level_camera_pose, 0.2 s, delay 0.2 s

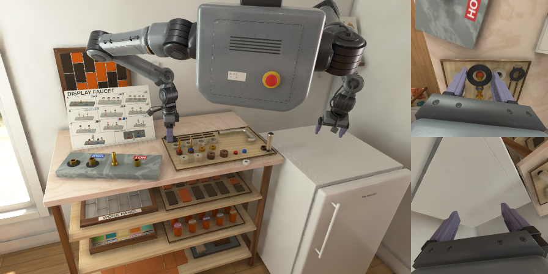R 594 578 1145, 11 88 46, -97 0 23, 94. L -147 646 1180, 0 100 0, -18 0 98, 55. Base. Camera 766, 2 48 88, 100 -4 0
R649644536511588546403500523094 L463662545500600500482500598055 B500500500

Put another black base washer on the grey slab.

R648644536 L446661526500600500464500593045
